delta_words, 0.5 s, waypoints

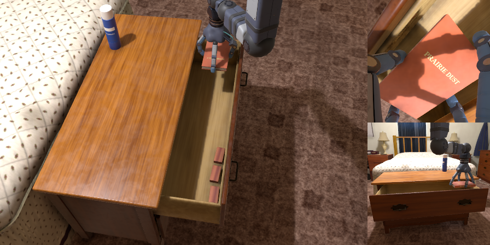R 79 980 1083, 0 100 0, -98 0 18, 90, tips 0 -55 147, 91 0 145, 0 51 146, -91 0 145. Base. Camera 1158, -4 80 60, 100 5 0

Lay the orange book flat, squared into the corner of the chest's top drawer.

R left 4 down 109 tipaway 0 close 15t500525495i501500500m500465490r499500500 B500500500
